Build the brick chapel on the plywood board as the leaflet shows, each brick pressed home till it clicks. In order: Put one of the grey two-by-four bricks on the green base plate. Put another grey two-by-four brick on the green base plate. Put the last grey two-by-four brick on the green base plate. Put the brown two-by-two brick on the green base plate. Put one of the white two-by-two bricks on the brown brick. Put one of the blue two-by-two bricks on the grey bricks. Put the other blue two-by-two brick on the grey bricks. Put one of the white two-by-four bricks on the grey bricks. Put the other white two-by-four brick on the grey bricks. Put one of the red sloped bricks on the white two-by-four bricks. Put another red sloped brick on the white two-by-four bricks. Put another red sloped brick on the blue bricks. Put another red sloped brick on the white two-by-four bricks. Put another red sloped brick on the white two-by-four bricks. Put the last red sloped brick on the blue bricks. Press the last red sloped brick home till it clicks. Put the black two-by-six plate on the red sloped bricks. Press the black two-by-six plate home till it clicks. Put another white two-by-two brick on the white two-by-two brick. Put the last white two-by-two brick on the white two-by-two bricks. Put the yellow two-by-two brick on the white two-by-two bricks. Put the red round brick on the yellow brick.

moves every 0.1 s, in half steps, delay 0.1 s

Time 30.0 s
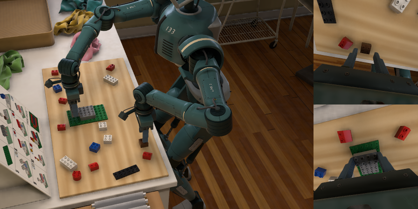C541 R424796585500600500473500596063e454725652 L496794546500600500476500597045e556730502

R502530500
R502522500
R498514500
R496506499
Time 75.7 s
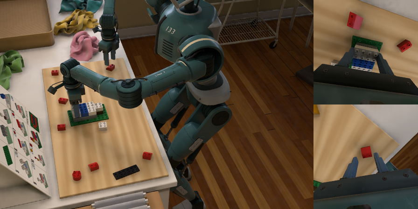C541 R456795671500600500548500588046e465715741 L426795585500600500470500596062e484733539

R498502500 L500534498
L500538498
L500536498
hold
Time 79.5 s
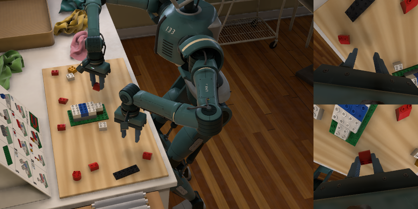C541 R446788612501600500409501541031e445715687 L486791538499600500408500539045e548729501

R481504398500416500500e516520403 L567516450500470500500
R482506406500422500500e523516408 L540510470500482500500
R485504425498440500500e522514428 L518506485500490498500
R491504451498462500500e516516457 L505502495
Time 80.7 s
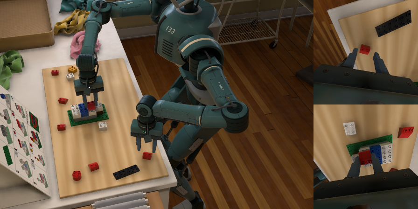C541 R441791587501600500404501473031e450722660 L499794528500600500402500520045e569729504

R498510498
R498504498
R497504496
R501504496
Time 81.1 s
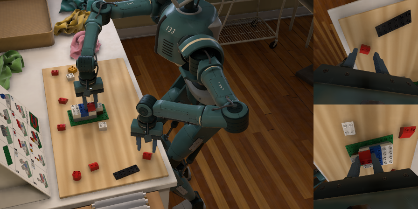C541 R441792587501600500404501473031e450723660 L499794528500600500402500520045e569729504

R504504497
R506504499
R505502503
R503502506
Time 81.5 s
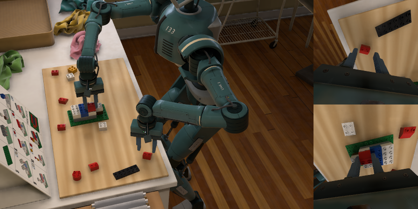C541 R441793587500600500404500473031e450723660 L499794528500600500402500520045e569729504

R499502504
R494502503
R496510501
R498520498
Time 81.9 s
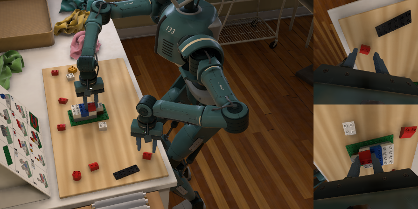C541 R441793587501600499404501472031e450723660 L499794528500600500402500520045e569729504

R498526498
R498524498
R498526498
hold
L498502498
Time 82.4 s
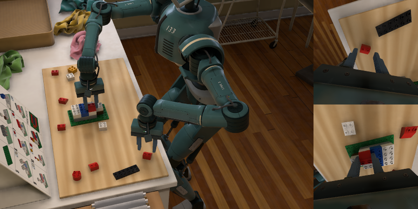C541 R441793587500600499404500473031e450724660 L499794528500600500402500520045e569729504

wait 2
R498512498 L500516502500504500500
R498502498 L503530506500510500500
R498500498 L503536506
L501534504500506500500
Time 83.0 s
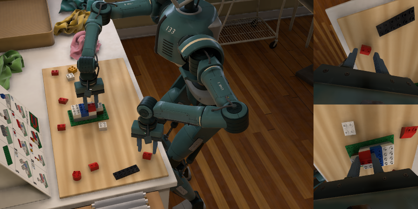C541 R441793587500600500404500472031e450724660 L500797529500600500403500523045e569729504

L500526502
L500518502
hold
hold
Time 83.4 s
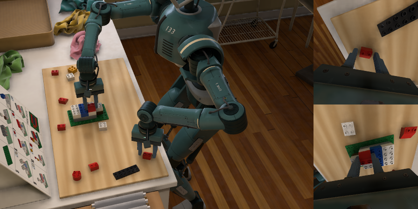C541 R441793587500600500404500472031e450724660 L500803529500600499403500526045e567729503

hold
R500500500500500500513 L500500500500500500472
hold
hold
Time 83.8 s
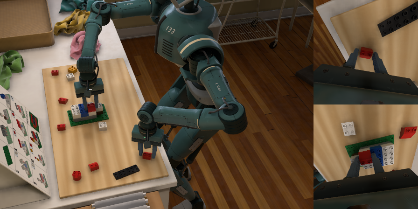C541 R441793587500600500404500472037e450724660 L500803530500600499403500526036e567729503

hold
hold
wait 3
R500482500 L500484500
R499464504 L498466500500498500500
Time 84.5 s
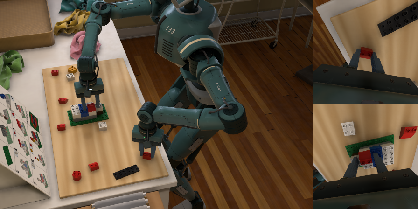C541 R441793587500600500404500473044e450724660 L500803529500600499403500526030e567729503

R492458526 L491454505500492500500
R481464551 L480452513500482500500
R468474586 L463462526500458500500
R460482613 L451476536500434500500
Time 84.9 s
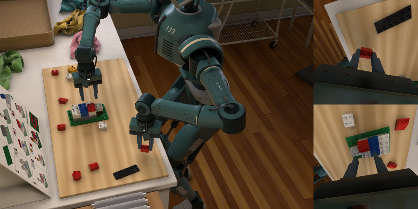C541 R438785594500600500404500472044e448719666 L497793531500600500401500515030e567729503

R456492626 L443484539500422500500
R456500628 L443486539500416500500e420498494
R457508622502500500500 L445488538500414502500e423494497
R460512613 L445488538500412502500
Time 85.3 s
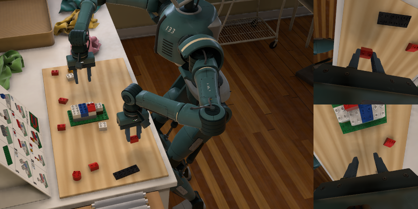C541 R429783621500600499404500472044e445717691 L485789540500600500409500458030e551729501

R472514585 L443488539500414502500
R483510551 L443488539500414500500
R491506524 L445490538500414500500
L445490538500414502500
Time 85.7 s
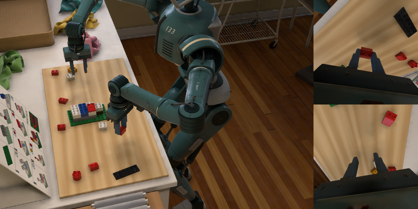C541 R424786637500600500404500473044e447718707 L473787549500600500453500411030e534729503

R500500500 L443492541500414502500e430494520
L443492541500414500500e431492526
L443492539500414500500e435496528
L443494539500414502500e436496534
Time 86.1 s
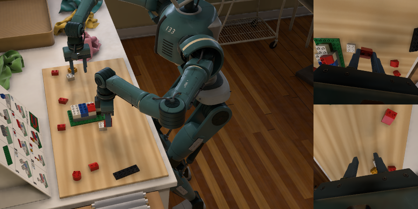C541 R424786638500600500404500473044e447718708 L460785557500600500516500401030e519728508

L443494539500412502500
L443492541500412500500
L445492540500414500500
L443494541498414502500
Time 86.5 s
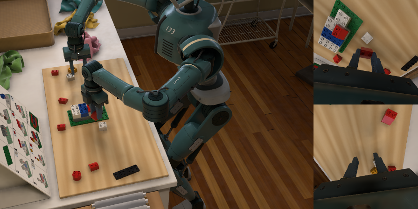C541 R424786638500600500404500473044e447718708 L448783566501600500572500431030e506727515

L443496539498414502500
L441498539500414502500
L443500539500416502500
L445500538500422502500
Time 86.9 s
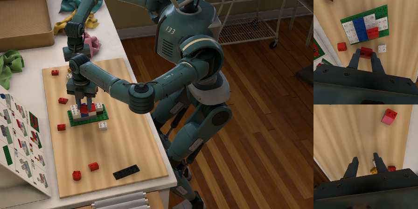C541 R424786638500600500404500473044e447718708 L436782575500600500599500488030e494727525

L454500533500442500500
L465500525500464500500
L480500515500482502500
hold
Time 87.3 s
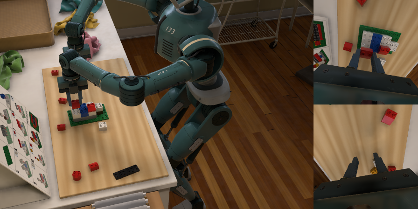C541 R424786638500600500404500473044e447718708 L427782581501600500597499525030e486728535

hold
hold
L502514498500498500500
L502528498500496500500e500504498
